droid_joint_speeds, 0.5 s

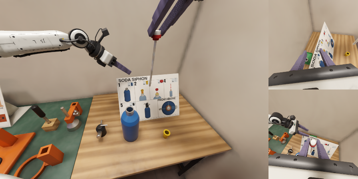R joints 108 9 -48 86 -106 100 37, 501 51 522, 57 44 -69, 61 -80 -1, 31. L joints 128 56 -122 96 -63 41 -9, 610 209 321, 57 -48 -67, -65 -76 -1, 58. Torso joints 318. Base. Camera 153 24 542, 77 23 -60, 28 -96 0

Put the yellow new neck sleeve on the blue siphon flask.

[0.00, 0.00, 0.00, 0.00, 0.00, 0.00, 0.00, 0.84, 0.12, -0.27, -0.08, 0.81, -1.16, -0.14, 1.77, 0.54, -0.001, 0.000, 0.000, 0.000]
